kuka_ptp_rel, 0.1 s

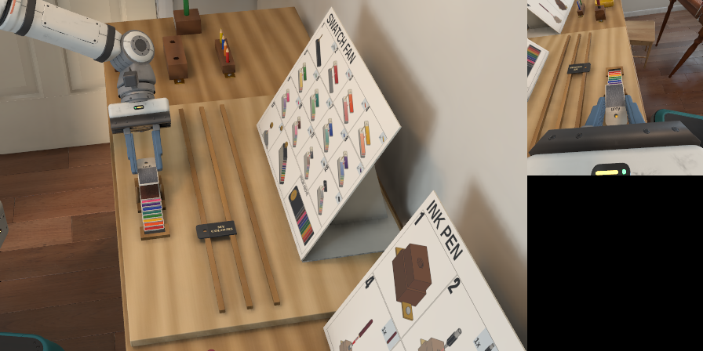R joints -25 15 107 130 -75 120, 539 40 79, 22 -71 -66, -96 -28 -2, 35. Torso joints 299. Camera 861 -1154 1003, -7 79 -61, 100 9 0

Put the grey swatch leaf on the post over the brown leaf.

PTP_REL {A1 0.02, A2 0.00, A3 0.23, A4 -0.05, A5 0.18, A6 0.19}
GRIP(24.7)
